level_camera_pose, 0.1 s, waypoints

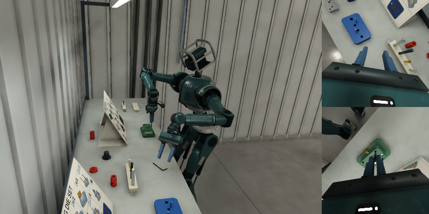R -28 700 1586, 0 100 0, -28 0 -96, 9. L 53 638 1004, -29 77 -56, -88 2 48, 44. Base. Camera 817, 2 35 94, 100 -6 0
R493675646500600500472500404009 L513660501471577444412502548044 B500500500

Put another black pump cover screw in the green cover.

R493675647500600499472500404000
